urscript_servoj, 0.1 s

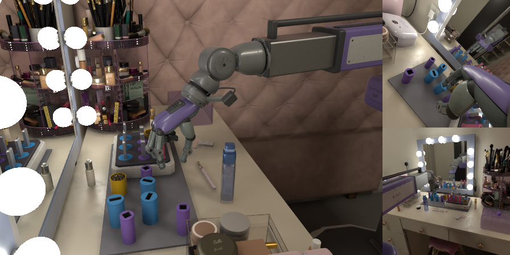R joints -10 87 148 4 -50 -7, 772 154 116, 0 1 -100, 97 26 0, 37, tips 15 22 122, 24 74 123, 7 73 123, -8 31 78, -18 32 70. Torso joints 612. Camera 816 745 447, -13 -91 -40, -99 14 0
servoj([-0.1738, 1.5154, 0.148, 0.0784, -0.8713, -0.1193])
rq_move(154)
set_thumb([0.015, 0.022, 0.122])
set_index([0.024, 0.074, 0.123])
set_middle([0.007, 0.073, 0.123])
set_ring([-0.008, 0.031, 0.078])
set_little([-0.018, 0.032, 0.070])
set_torso([0.612])

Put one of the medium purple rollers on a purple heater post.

servoj([-0.2825, 1.4931, 0.154, -0.0814, -0.8473, 0.1397])
rq_move(153)
set_thumb([0.015, 0.021, 0.122])
set_middle([0.007, 0.074, 0.122])
set_ring([-0.009, 0.031, 0.077])
set_little([-0.018, 0.033, 0.070])
